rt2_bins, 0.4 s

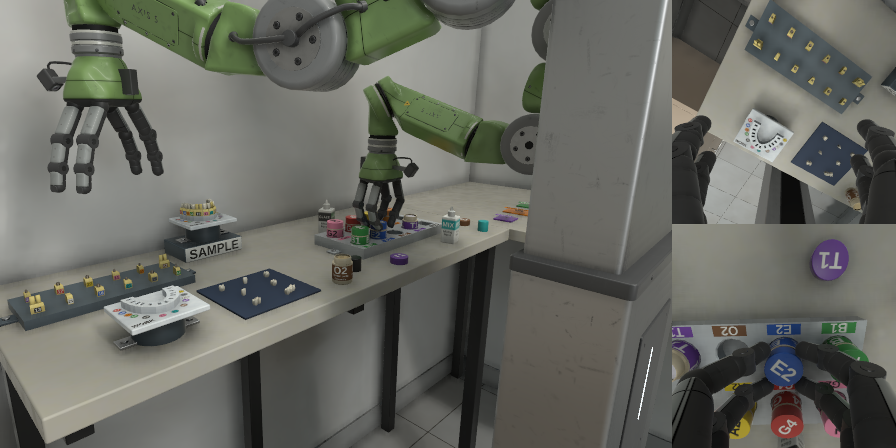R 361 -166 56, 2 0 -100, 0 100 0, 21, tips 19 -19 146, 18 18 146, -18 17 146, -18 -18 145. L 403 352 207, -1 0 -100, 52 -85 0, 126, tips 18 74 147, 18 -74 147, -18 -74 147, -18 74 147. Base. Camera -251 579 304, 68 -69 -26, -71 -71 1

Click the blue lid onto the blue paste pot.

0 128 128 128 128 128 128 196 128 127 129 128 130 129 128 131 129 128 126 128 128 128 128 128 128 128 0 128 128 128 128 128 128 128 128 128 128 128 128 128 128 128
